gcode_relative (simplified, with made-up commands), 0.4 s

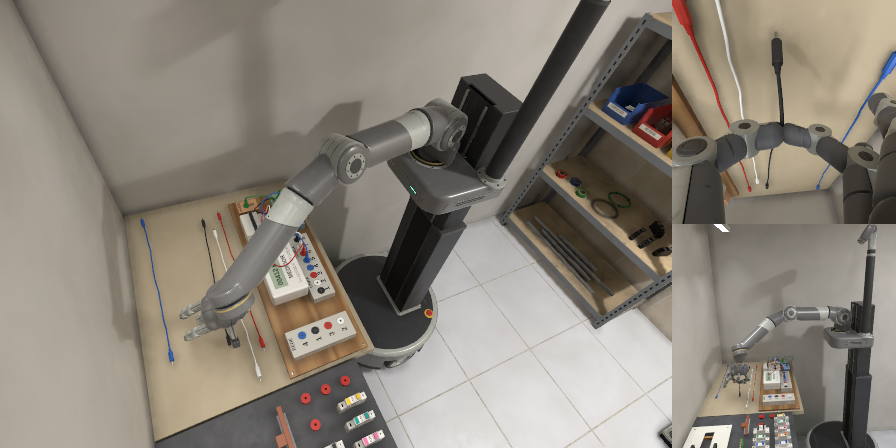R 780 157 949, 12 -34 -93, 99 0 12, 0, tips 0 -12 159, 30 93 177, 0 7 162, -30 93 177. Base. Camera 774 674 1952, -34 -55 -76, -91 41 11

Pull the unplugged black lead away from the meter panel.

G91 G1 X0.3 Y-19.4 Z-33.6 A0.0 B0.0 C0.0 S0.3
